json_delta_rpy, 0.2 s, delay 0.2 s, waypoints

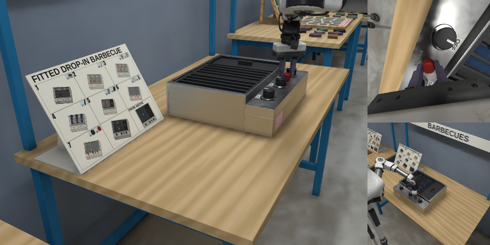R 600 -72 124, 0 0 -100, 78 63 0, 29. Base. Camera 257 1268 543, 47 -78 -42, -86 -51 -2

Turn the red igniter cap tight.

{"arm": {"position": {"x": -0.4, "y": 0.6, "z": 1.1}, "rotation": {"roll": 0.3, "pitch": 0.3, "yaw": -11.4}, "grip": 0.00}, "base": {"forward": 0.7, "left": -0.3, "turn_left": 0.0}}
